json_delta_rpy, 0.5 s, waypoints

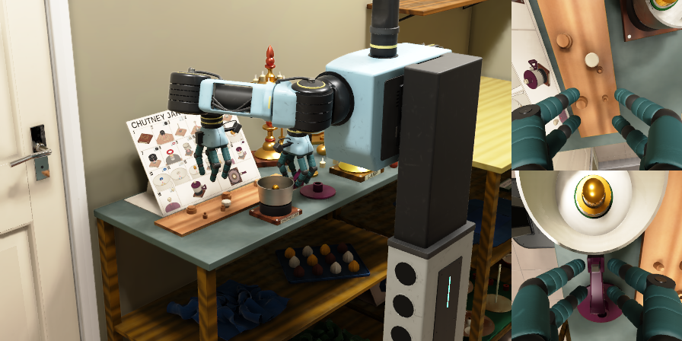R 381 -88 81, 1 0 -100, 100 -2 1, 24, tips 18 -20 131, 19 20 131, -19 20 131, -19 -19 131. L 503 120 129, 1 0 -100, -98 21 -1, 38, tips 18 27 131, 19 -27 131, -19 -27 131, -19 27 131. Base. Camera -919 1446 887, 64 -67 -36, -73 -69 -1

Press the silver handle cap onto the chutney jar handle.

{"right": {"position": {"x": -0.9, "y": 0.2, "z": 13.1}, "grip": 0.24, "thumb": {"thumb_x": 0.0, "thumb_y": -0.6, "thumb_z": 0.0}, "index": {"index_x": 0.0, "index_y": 1.1, "index_z": 0.0}, "middle": {"middle_x": 0.0, "middle_y": 1.1, "middle_z": 0.0}, "ring": {"ring_x": 0.0, "ring_y": -2.8, "ring_z": -0.1}}, "left": {"position": {"x": -0.1, "y": 0.0, "z": 0.1}, "thumb": {"thumb_x": 0.0, "thumb_y": 0.1, "thumb_z": 0.0}, "index": {"index_x": 0.0, "index_y": -0.1, "index_z": -0.1}, "middle": {"middle_x": 0.0, "middle_y": -0.1, "middle_z": -0.1}, "ring": {"ring_x": 0.0, "ring_y": -0.2, "ring_z": -0.1}}}
